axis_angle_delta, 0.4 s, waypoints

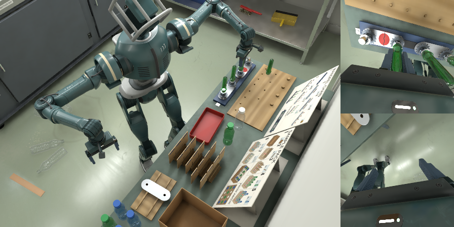R 356 -419 199, 0 0 -100, 0 -100 0, 110. L 233 516 127, -1 0 -100, 35 -94 0, 25. Base. Camera 1091 -471 1350, -52 29 -80, 55 83 -6

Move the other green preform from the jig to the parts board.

left position: 0.0 0.0 1.1; gripper: 1.9
base: 0.0 0.0 0.0
